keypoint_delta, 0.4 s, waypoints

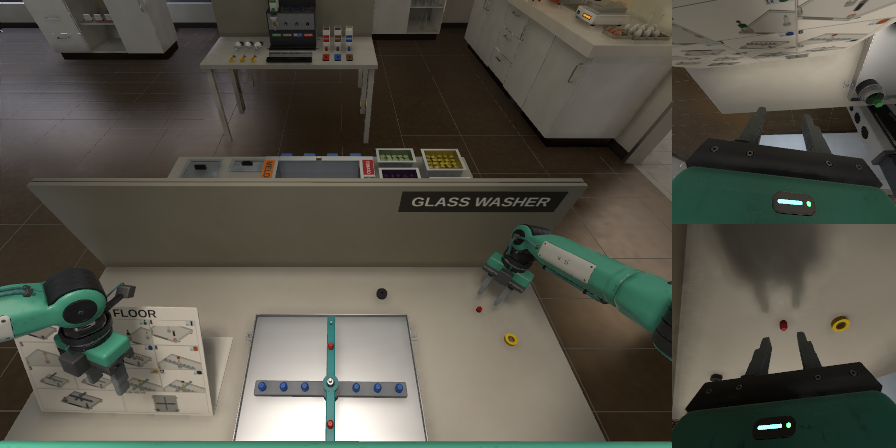R 443 800 437, -24 94 -24, 71 0 -70, 38. L -427 627 165, -10 94 -33, 95 0 -31, 53. Base. Head 0 48. Camera 867, 0 75 67, 100 0 0

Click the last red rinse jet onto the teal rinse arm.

R497512498501499496501498497 L500500500 B500500500 E501503
